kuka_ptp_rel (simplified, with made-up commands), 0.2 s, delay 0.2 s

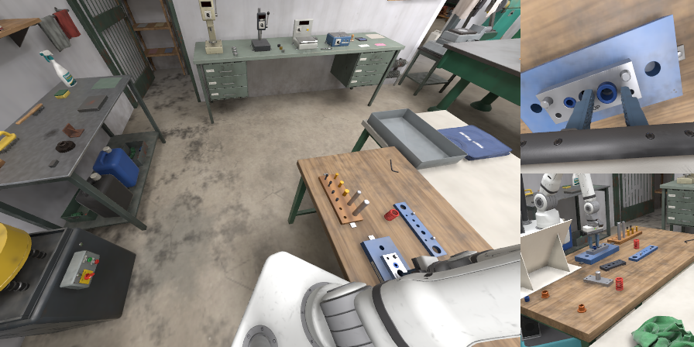R joints 49 28 140 -1 13 21, 278 -251 72, -1 0 -100, -94 -35 1, 35. Torso joints 582. Base. Camera -8 182 766, 56 26 -78, 42 -91 0

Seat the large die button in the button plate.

PTP_REL {A1 -0.01, A2 -0.13, A3 -0.11, A4 0.02, A5 0.28, A6 -0.01}
